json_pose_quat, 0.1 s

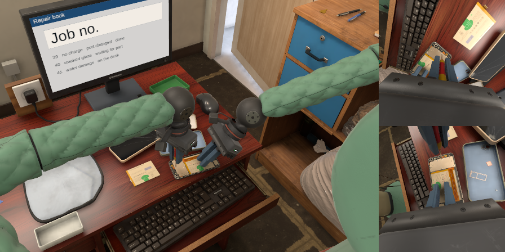R 606 -194 21, 12 66 -74, 99 -17 0, 13. L 632 -114 57, 1 0 -100, 95 31 1, 13. Base. Camera 95 211 824, 58 -40 -71, -53 -85 4
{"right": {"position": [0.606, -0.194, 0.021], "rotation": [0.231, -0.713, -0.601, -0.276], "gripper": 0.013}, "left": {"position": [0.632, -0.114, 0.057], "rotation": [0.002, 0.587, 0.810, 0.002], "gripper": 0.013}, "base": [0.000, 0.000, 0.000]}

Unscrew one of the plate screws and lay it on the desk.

{"right": {"position": [0.605, -0.193, 0.015], "rotation": [0.230, -0.715, -0.602, -0.272]}, "left": {"position": [0.632, -0.114, 0.054], "rotation": [0.001, 0.369, 0.929, 0.003], "gripper": 0.000}}
